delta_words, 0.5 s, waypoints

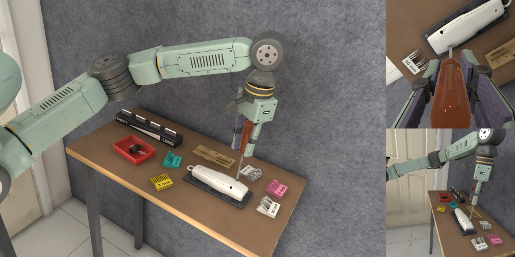R 171 451 631, -2 100 -1, -43 0 90, 25. Camera 1406, 5 55 84, 100 -9 0

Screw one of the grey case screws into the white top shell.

R right 0 ccw 65 close 9
